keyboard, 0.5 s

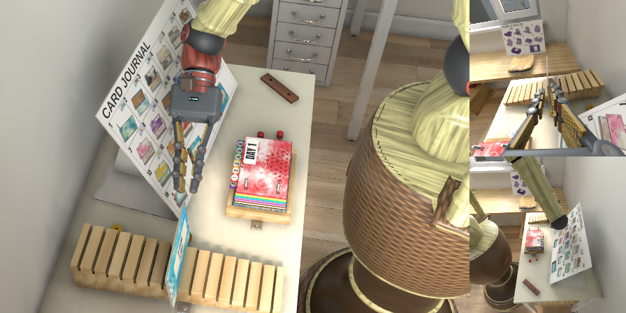R -45 920 700, -8 50 -86, -99 9 14, 13. Camera 1876, 3 77 64, 100 -5 0

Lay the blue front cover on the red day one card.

> a2 f13 s23
